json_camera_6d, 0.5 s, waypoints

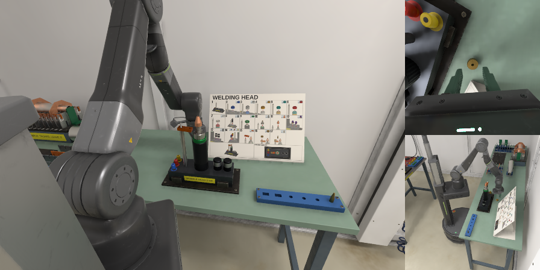R -26 65 842, 6 89 46, -33 -42 85, 41. Base. Camera 504, -6 -88 -46
{"arm": {"position": [-0.026, 0.065, 0.842], "rotation": [-0.943, 0.201, -0.265, -0.327, -0.416, 0.848], "gripper": 0.041}, "base": [0.000, 0.000, 0.000]}

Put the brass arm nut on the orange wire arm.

{"arm": {"position": [-0.027, 0.103, 0.862], "rotation": [-0.944, 0.202, -0.263, -0.326, -0.419, 0.848], "gripper": 0.041}, "base": [0.000, 0.000, 0.000]}
